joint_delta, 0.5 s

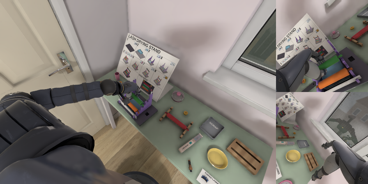R joints -51 53 36 138 58 -37 2, 378 -329 228, 32 12 -94, 88 32 34, 96, tips 15 -12 123, 24 105 125, 7 107 126, -10 40 65, -21 39 60. L joints 1 62 -27 114 31 -38 31, 478 304 97, 16 -4 -99, -95 26 -17, 19, tips 15 -30 124, 24 -63 125, 6 -64 125, -10 -43 56, -22 -42 51. Torso joints 798. Base. Head 33 51. Camera 114 41 703, 52 34 -78, 54 -84 0

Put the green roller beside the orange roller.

Ri500501500m500500500r500500500l501500500 L497491499488498509500485t502485496i499509497m500505498r500500500l500500500 B500500500 E499500
